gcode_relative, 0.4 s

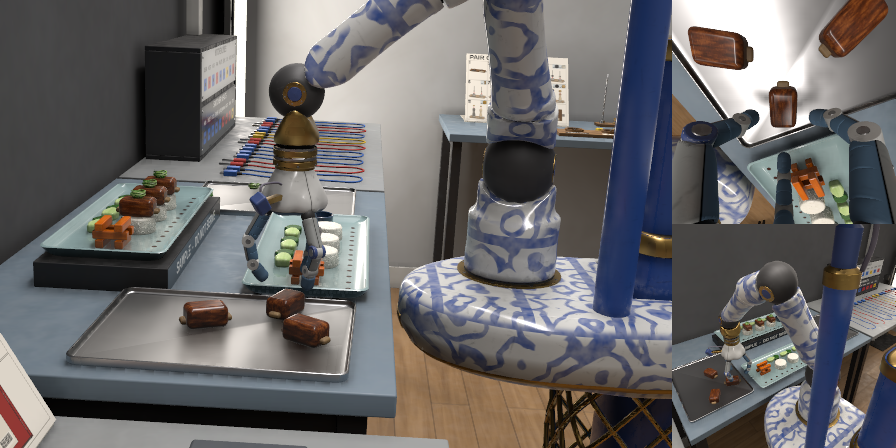R 388 150 62, -1 1 -100, 57 -82 -1, 65, tips 0 -40 147, 35 20 146, -35 20 147. Base. Camera 305 1345 450, 2 -97 -26, -100 -3 5

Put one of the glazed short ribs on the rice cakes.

G91 G1 X0.2 Y0.6 Z-24.2 A0.0 B0.0 C0.0 S55.2
M100 (thumb) 0.0 5.2 -1.0
M100 (index) -6.1 -3.6 -0.7
M100 (middle) 6.2 -3.7 -1.7
